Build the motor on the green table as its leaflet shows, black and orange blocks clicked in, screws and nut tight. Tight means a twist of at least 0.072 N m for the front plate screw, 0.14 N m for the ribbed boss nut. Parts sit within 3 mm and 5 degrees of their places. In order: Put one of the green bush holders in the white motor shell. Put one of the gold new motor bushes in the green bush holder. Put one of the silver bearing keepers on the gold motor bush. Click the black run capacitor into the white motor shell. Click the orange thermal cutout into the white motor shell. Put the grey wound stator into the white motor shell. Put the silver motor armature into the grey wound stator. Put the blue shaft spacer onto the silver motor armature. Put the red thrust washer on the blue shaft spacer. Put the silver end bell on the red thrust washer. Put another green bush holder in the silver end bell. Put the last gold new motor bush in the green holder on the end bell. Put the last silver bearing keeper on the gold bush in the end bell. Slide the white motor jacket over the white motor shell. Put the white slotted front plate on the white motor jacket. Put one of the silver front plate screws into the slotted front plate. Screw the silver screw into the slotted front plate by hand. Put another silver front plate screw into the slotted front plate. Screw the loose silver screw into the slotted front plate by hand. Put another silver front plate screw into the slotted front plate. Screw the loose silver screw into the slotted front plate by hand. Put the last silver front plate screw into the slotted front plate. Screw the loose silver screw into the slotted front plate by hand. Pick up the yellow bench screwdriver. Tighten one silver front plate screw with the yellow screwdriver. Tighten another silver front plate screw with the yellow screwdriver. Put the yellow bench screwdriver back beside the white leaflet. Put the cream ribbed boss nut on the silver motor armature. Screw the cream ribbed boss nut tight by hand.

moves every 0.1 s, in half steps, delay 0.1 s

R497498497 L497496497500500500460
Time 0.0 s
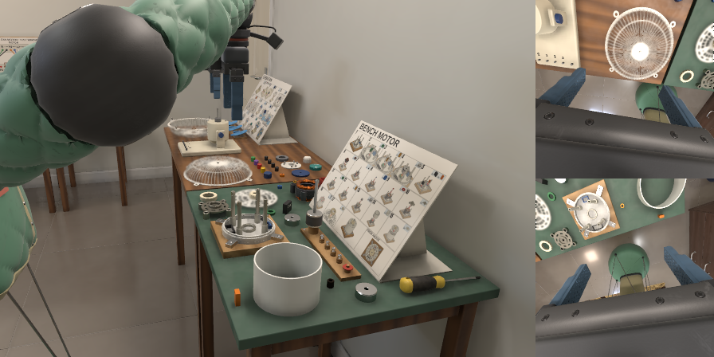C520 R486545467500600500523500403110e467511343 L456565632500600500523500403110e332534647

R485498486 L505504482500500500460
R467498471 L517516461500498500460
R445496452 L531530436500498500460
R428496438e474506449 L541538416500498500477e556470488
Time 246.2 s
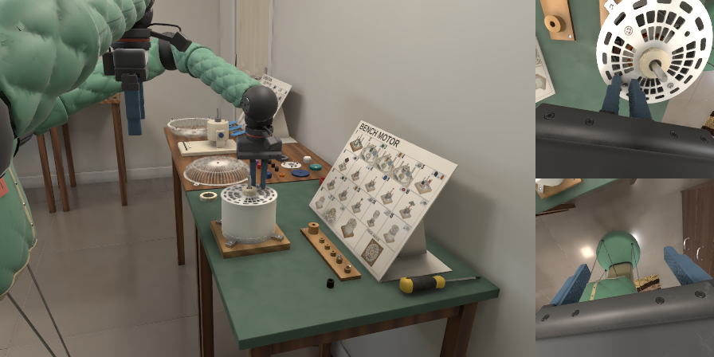C520 R447545434500600500523500403110e447515312 L499602509500600500406500467014e421523606

L497498503500382500500
L497498500500384500500e504474480
L497498500500384500500e503472479
L497498500500384500500
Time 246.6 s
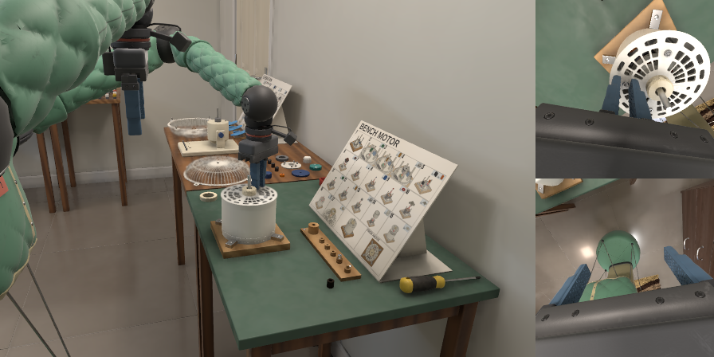C520 R447545434500600500523500403110e447515312 L499602509500600500462500407014e420516603

L498498501499386498500e503474482
L500496503499384498500e502468477
L500496503500384500500
L498496501500384500500e503468473
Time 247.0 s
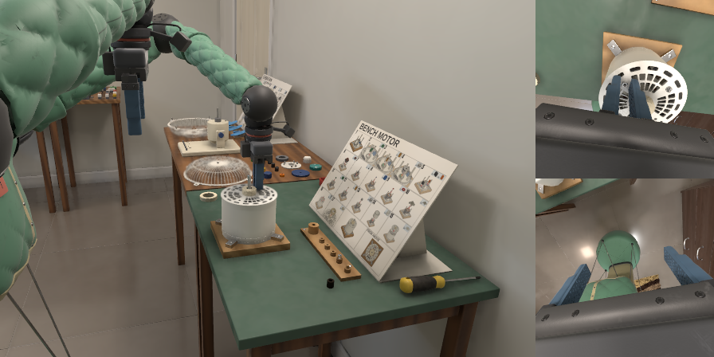C520 R447545434500600500523500403110e447515312 L499602509500600500543500410014e418508599

L497498500499384498500
L496496501499384498500e502462469
L497498503500382500500
L498496501500386500500e503460460
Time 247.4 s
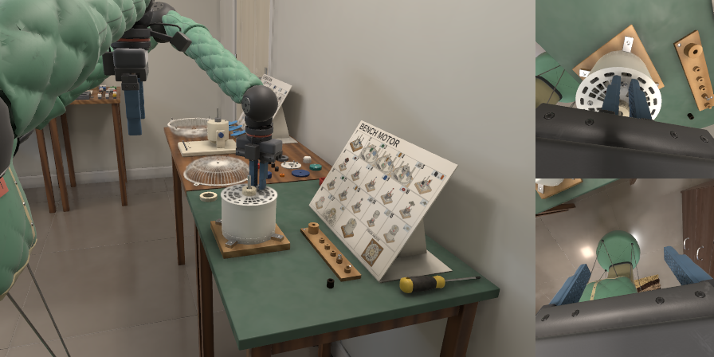C520 R447545434500600500523500403110e447515312 L499602509500600500596500471014e417499594

L498496501500392500500
L497496500500430500500
hold
hold
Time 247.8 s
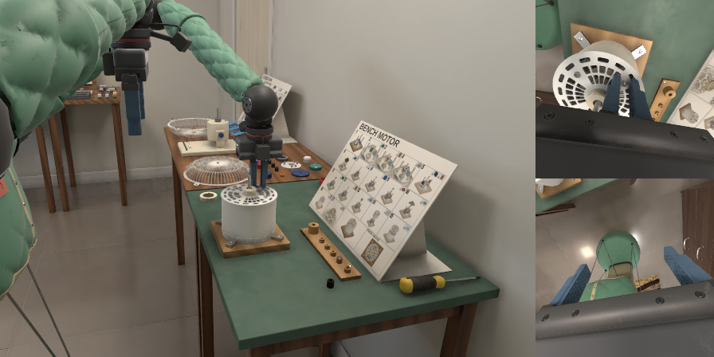C520 R447545434500600500523500403110e447515312 L499602509500600500595500532014e416493589

L497498503499500498486
hold
L498496501
hold
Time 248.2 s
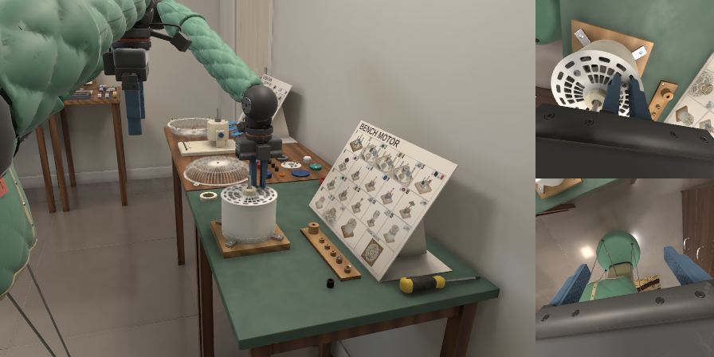C520 R447545434500600500523500403110e447515312 L499602509500600499595500533008e416493589

L498496501500508500500
L498496501500546500500e514524507
L498496501502590499500
L498496501500614500500e518554530
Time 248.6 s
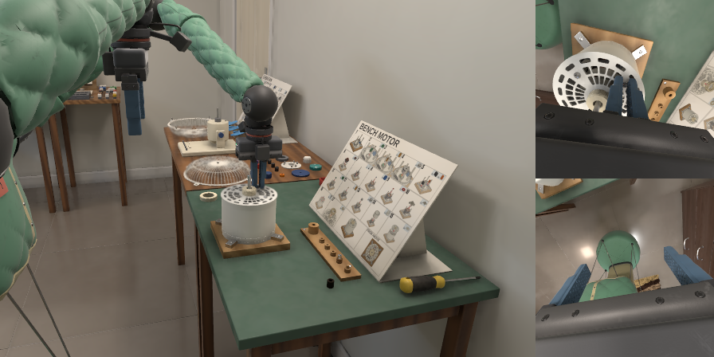C520 R447545434500600500523500403110e447515312 L499602509500600500599500513008e416496592

L498496501500618500500
L498496501499616498500e518556527
L498496501499616498500
L498496501500618500500e516550521
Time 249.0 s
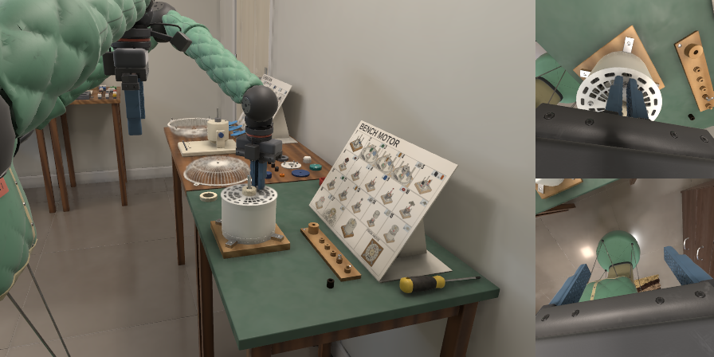C520 R447545434500600500523500403110e447515312 L499602509500600500576500435008e418506598

L498496501500616500500
L497496500500614500500e515544514
L498496501500616500500
L497496503500616500500e514540509
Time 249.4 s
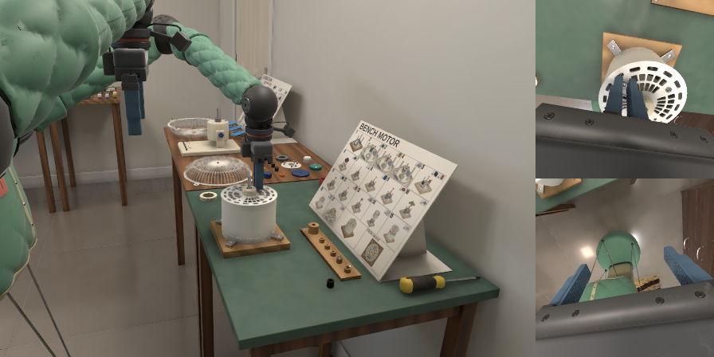C520 R447545434500600500523500403110e447515312 L499602509500600500503500400008e419515602

L497496503500616500500
L497496503500616500500e514542509
L497496503500618500500e514538507
L497496503500616500500
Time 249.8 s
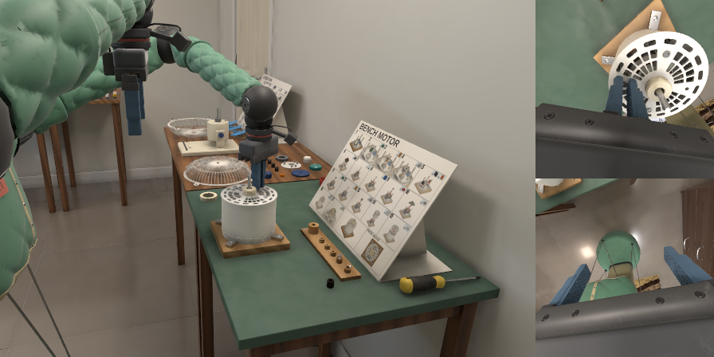C520 R447545434500600500523500403110e447515312 L499602509500600500428500430008e420521605

L497496503500618500500e512536505
L497496503500616500500
L498496504502618499500e511532504
L498496504500616500500e510530502
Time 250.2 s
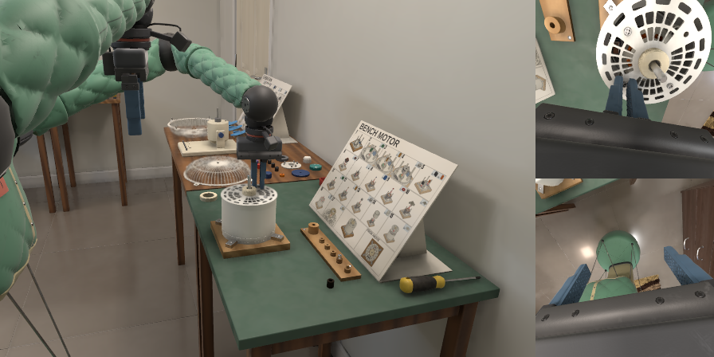C520 R447545434500600500523500403110e447515312 L499602509500600500400500507008e421528607

L498496504500616500500
L500496503502616499500e511530501
L500496503500616497500e510524499
L500496503499616498500
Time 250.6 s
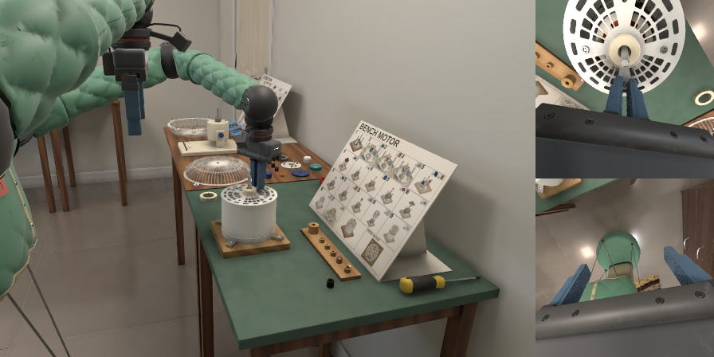C520 R447545434500600500523500403110e447515312 L499602509500600500438500578008e422532609

L500496503500618500500e510526499
L500496503502616499500
L500496503500616497500e508526501
L500496503499616498500
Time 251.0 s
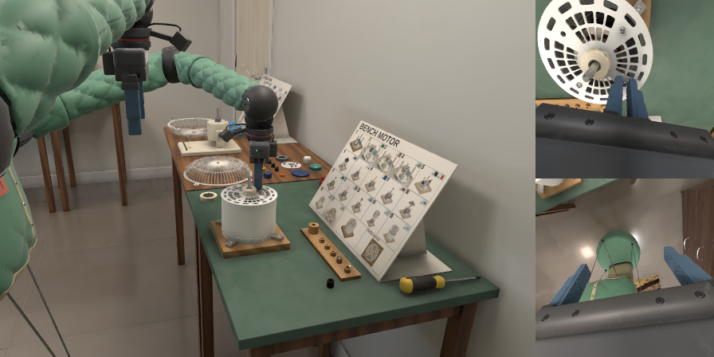C520 R447545434500600500523500403110e447515312 L499602509500600500515500599008e423537610

L498496501500610500500e509522498
L498496501500572500500
hold
hold
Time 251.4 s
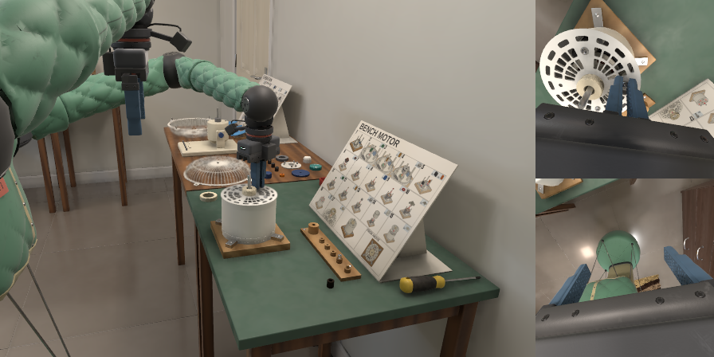C520 R447545434500600500523500403110e447515312 L499602509500600500571500571008e423540610

hold
L498496501500500497510
L498496501500500497506
L498496501500500500500
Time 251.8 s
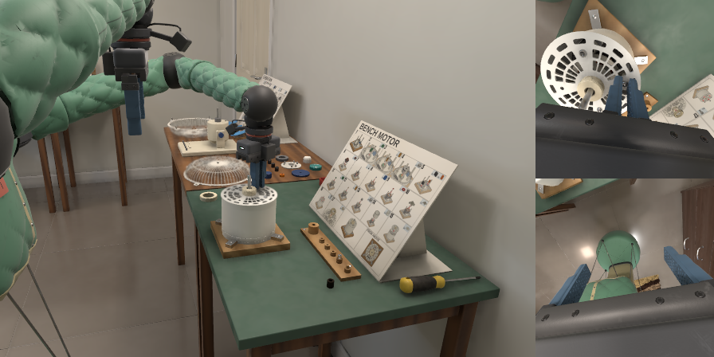C520 R447545434500600500523500403110e447515312 L499602509501600500571500570018e423540610

hold
L497498500500474500500
L497498500500430500500e505492493
L498498501500396500500
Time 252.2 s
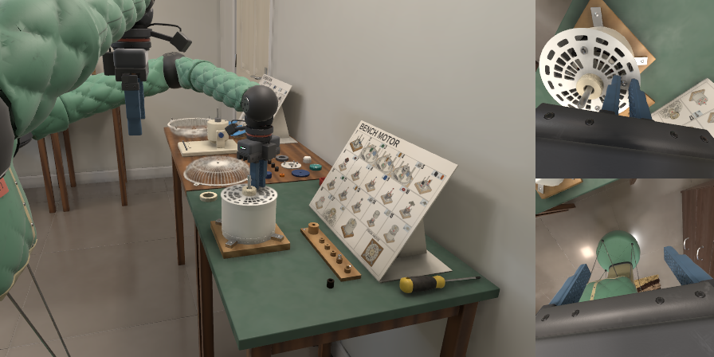C520 R447545434500600500523500403110e447515312 L499602509500600500554500584014e423539610

L497496503500386500500e503484492
L497496503500384500500
L498496501500382500500e503484492
L497500500500382500500e505480488
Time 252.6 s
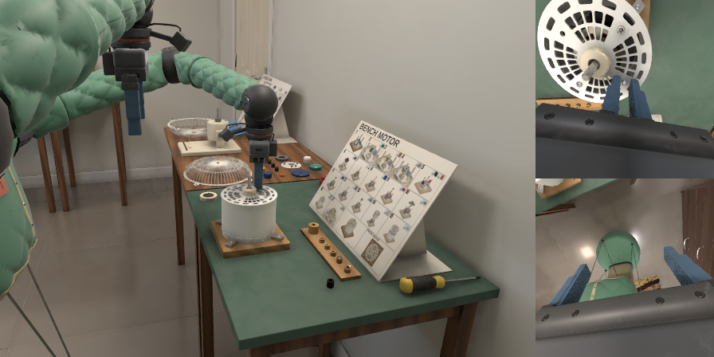C520 R447545434500600500523500403110e447515312 L499602509500600500475500597014e422535609

L497496500500384500500
L497496500500386500500e503486492
L498498501500384500500e504482489
L497496503500382500500
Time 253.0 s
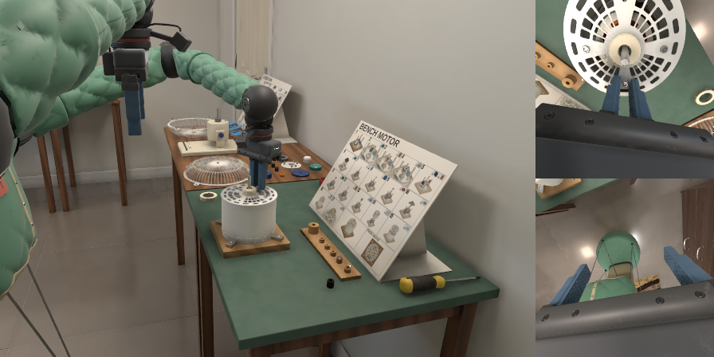C520 R447545434500600500523500403110e447515312 L499602509500600500412500548014e422529608

L497496503500382500500e504478486
L497498503500382500500
L498496501500382500500e504476486
L498498501500386500500
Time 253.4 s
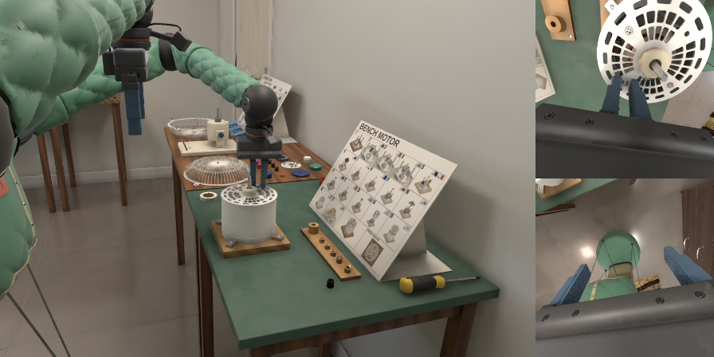C520 R447545434500600500523500403110e447515312 L499602509500600500406500466014e421524606

L498496501500384500500e504476483
L496498501500384500500
L497496500500384500500e503472482
L497498500500386500500
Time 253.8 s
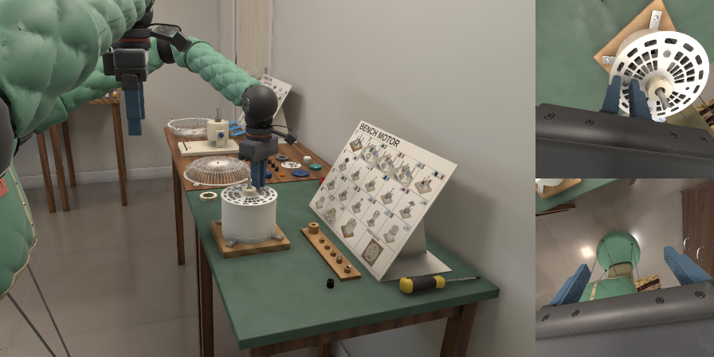C520 R447545434500600500523500403110e447515312 L499602509500600500462500408014e420518604

L498496501500384500500e503470479
L497496503500382500500
L497496503499382498500e502468477
L497498503499384498500
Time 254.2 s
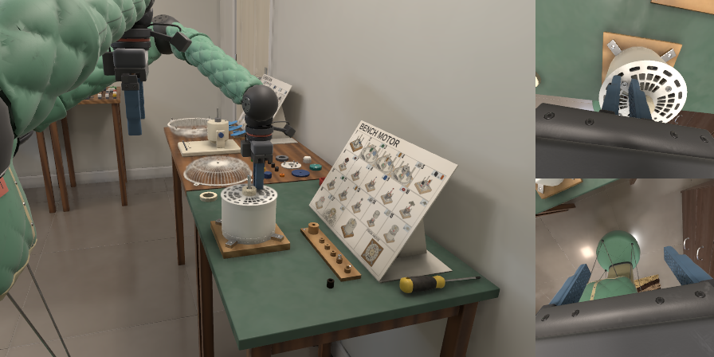C520 R447545434500600500523500403110e447515312 L499602509500600500542500409014e419510600

L498496501500382500500e502464472
L498498501500382500500
L497496500500384500500e504464468
L497496500500386500500
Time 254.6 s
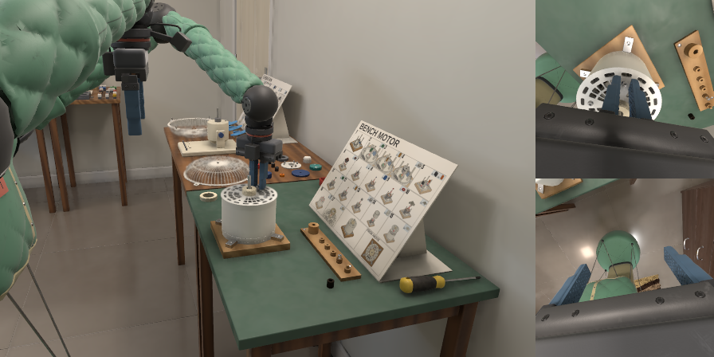C520 R447545434500600500523500403110e447515312 L499602509500600500596500471014e417501595

L497496503500386500500e501460462
L497496503499408498500
L498496501499452498500
L498498501500486500500
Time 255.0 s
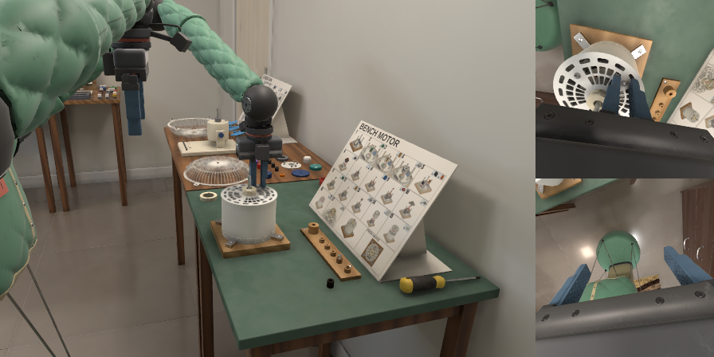C520 R447545434500600500523500403110e447515312 L499602509500600500595500531014e416494590

hold
L498498501500500500486
hold
hold
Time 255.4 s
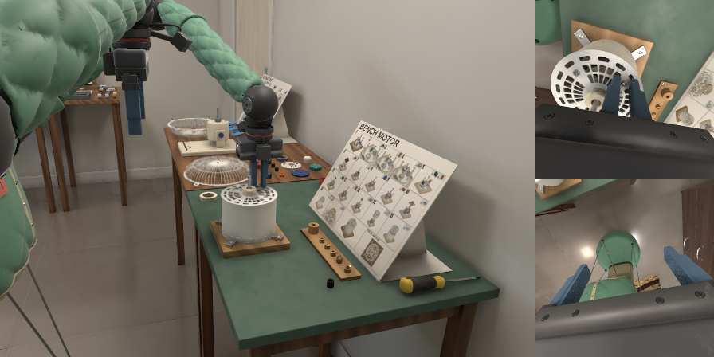C520 R447545434500600500523500403110e447515312 L499602509500600500595500532008e416494590

hold
hold
hold
L498496501500526500500
L498496501500570497500e514536519
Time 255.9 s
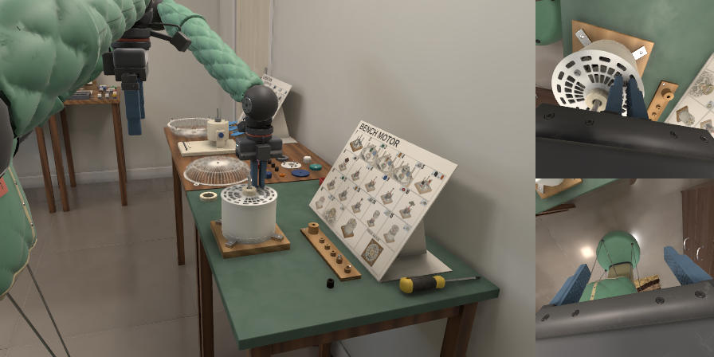C520 R447545434500600500523500403110e447515312 L499602509499600500596501527008e416495590

L498496501499604498500
L498496501499616498500e517554528
L498496501500618500500
L498496501500618500500e517552522
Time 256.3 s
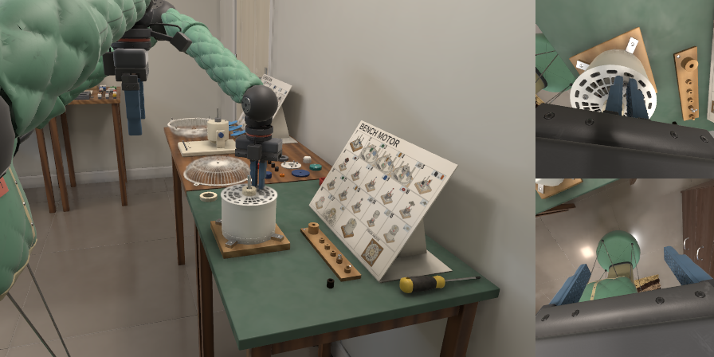C520 R447545434500600500523500403110e447515312 L499602509500600500588500452008e418503596

L498496501500618500500
L498496501499614498500e514546517
L498496501499618498500
L498496501500618500500e515546514
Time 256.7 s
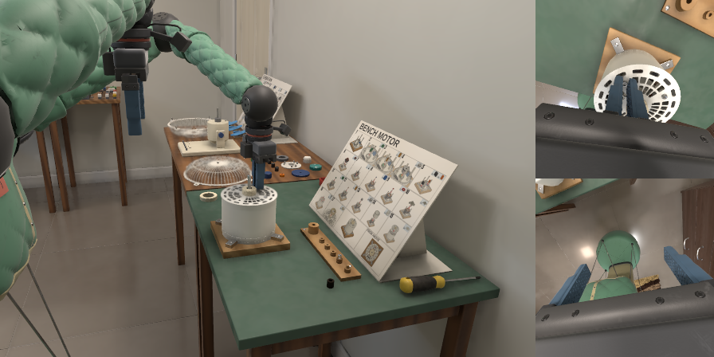C520 R447545434500600500523500403110e447515312 L499602509500600500524500403008e419512601

L498496501500618500500e515544511
L498496501500616500500
L498496501500618500500e514542509
L498496501499616498500
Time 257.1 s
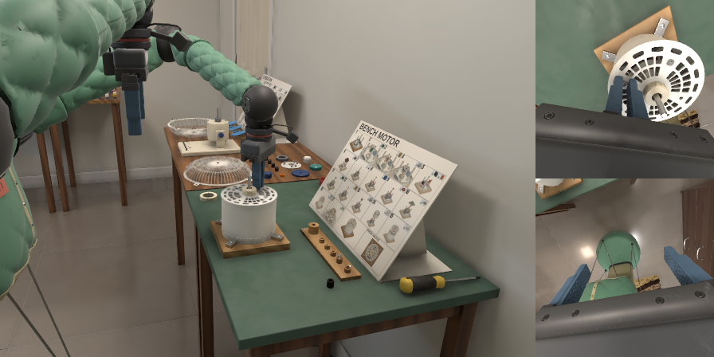C520 R447545434500600500523500403110e447515312 L499602509500600500443500418008e420520604

L498496501499616498500e511534506
L498496501500616500500
L498496501502616499500e513532502
L498496501500616500500
